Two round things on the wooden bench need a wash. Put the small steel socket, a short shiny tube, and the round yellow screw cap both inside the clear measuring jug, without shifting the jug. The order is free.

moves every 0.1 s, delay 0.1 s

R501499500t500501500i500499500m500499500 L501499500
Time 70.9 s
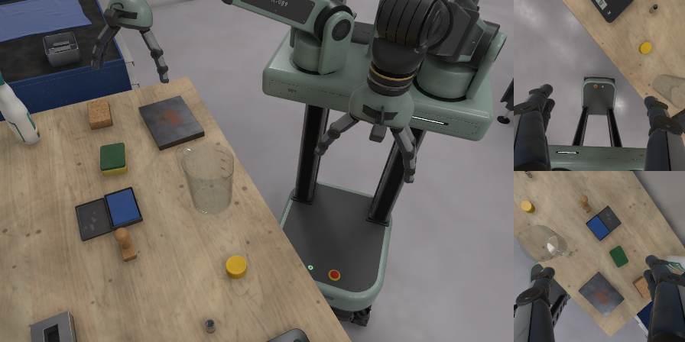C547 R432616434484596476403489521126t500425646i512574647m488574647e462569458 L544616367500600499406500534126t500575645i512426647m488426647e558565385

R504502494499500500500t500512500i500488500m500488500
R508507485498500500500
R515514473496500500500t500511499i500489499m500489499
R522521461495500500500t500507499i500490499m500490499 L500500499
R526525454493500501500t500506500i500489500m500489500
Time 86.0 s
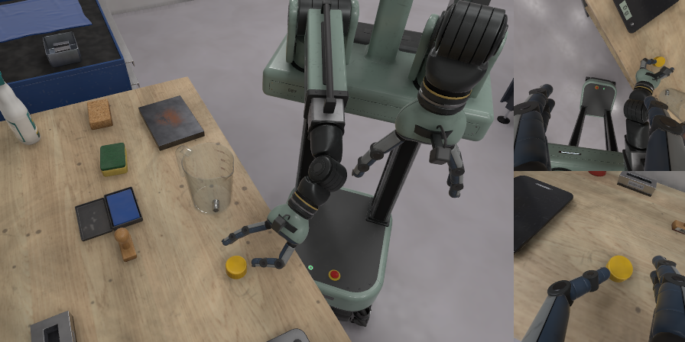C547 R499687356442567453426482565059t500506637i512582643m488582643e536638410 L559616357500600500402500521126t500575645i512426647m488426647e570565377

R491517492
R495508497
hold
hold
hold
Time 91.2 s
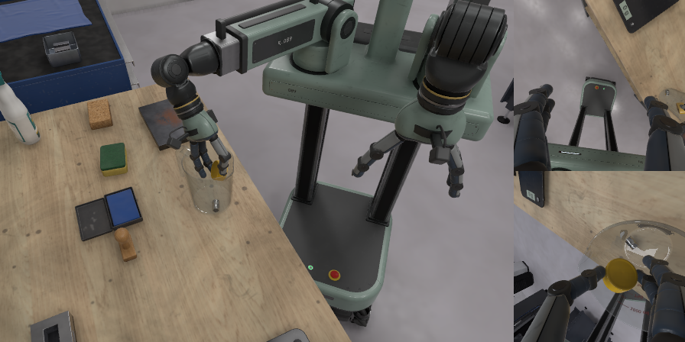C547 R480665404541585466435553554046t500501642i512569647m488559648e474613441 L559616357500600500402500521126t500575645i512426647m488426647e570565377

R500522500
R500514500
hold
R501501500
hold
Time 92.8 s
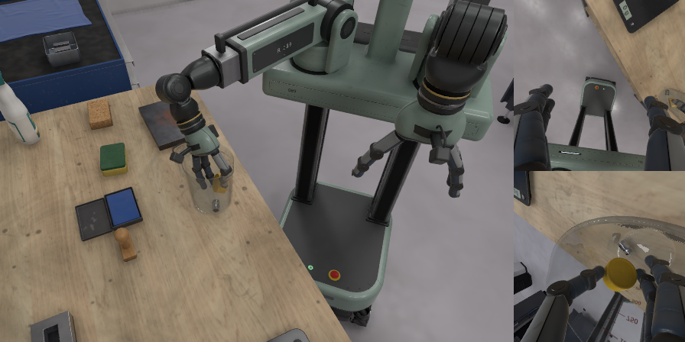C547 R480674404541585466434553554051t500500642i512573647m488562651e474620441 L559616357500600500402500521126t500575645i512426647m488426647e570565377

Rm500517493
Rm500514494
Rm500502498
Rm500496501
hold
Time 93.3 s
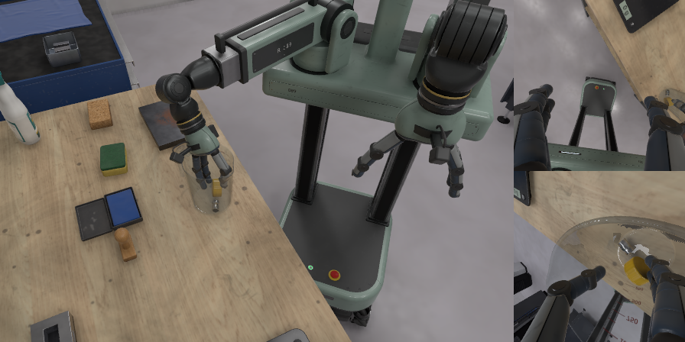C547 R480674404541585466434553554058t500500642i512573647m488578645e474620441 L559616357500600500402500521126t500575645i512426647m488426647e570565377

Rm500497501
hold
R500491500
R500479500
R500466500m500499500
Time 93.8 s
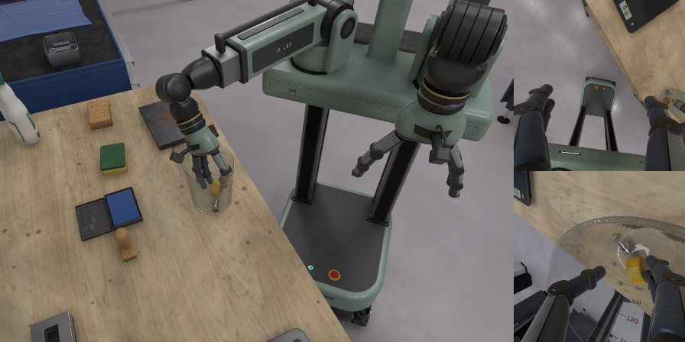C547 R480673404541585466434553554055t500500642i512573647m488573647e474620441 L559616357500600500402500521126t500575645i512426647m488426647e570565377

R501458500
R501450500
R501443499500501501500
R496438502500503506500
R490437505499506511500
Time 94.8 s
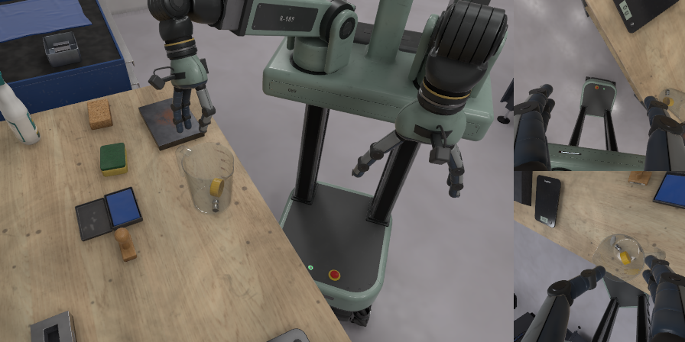C547 R469634410518590461431540561055t500500642i512572647m488572647e476587448 L559616357500600500402500521126t500575645i512426647m488426647e570565377

R442492531498509518500
R443493530498509517500
R445495529498509517500
R453497524499508514500
R464498519499506511500
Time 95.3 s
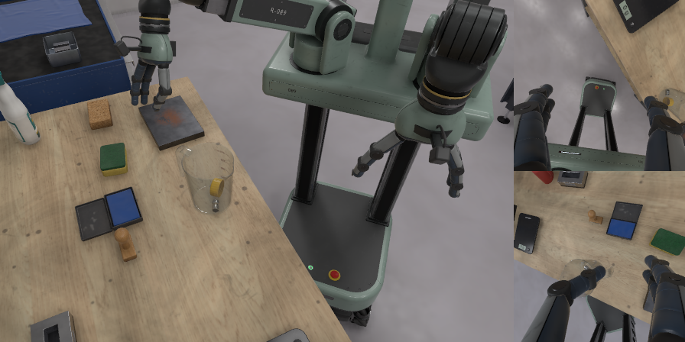C547 R443630423491590457432525569055t500500642i512572647m488572647e469584460 L559616357500600500402500521126t500575645i512426647m488426647e570565377

R478499511
R489499506500502504500
hold
R500499500
hold
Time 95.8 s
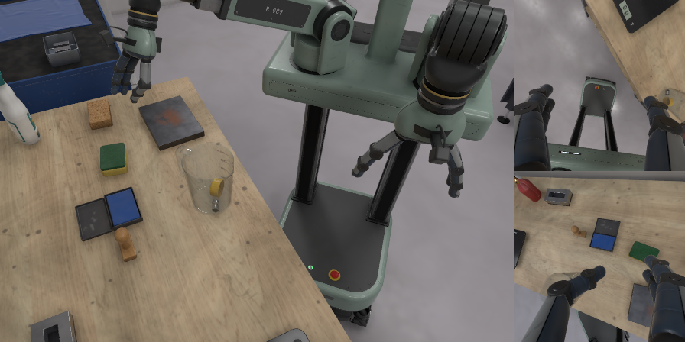C547 R432630428479588457433519572055t500500642i512572647m488572647e467584464 L559616357500600500402500521126t500575645i512426647m488426647e570565377

hold
hold
hold
R501499499
hold
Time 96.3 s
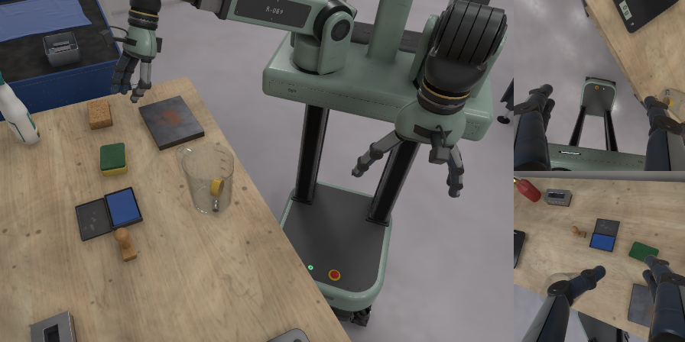C547 R433630428479588458433519572055t500500642i512572647m488572647e467584463 L559616357500600500402500521126t500575645i512426647m488426647e570565377

hold
hold
hold
hold
hold
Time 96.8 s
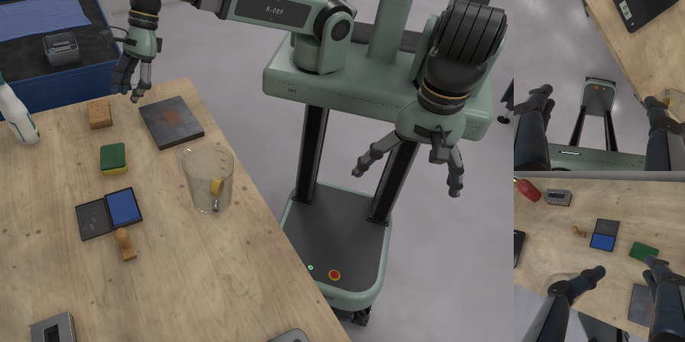C547 R433630428479588458433519572055t500500642i512572647m488572647e467584463 L559616357500600500402500521126t500575645i512426647m488426647e570565377

done
